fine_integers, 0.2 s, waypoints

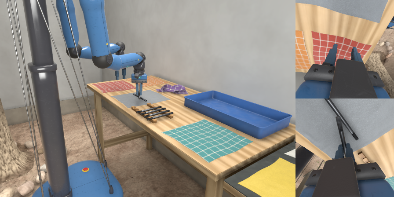R 412 -60 60, -1 -1 -100, 88 -48 0, 11. L 420 221 101, -1 0 -100, -100 0 1, 45. Base. Camera -265 -1200 478, 52 79 -32, 84 -54 1
41183,-6031,6025,26996,16009,-124,1130,41980,22083,10052,22252,-22168,-112,4500,0,0,0

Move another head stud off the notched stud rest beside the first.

41699,-4016,6099,25837,17981,6,30,41966,22085,10058,22252,-22166,-106,4500,10,8,0
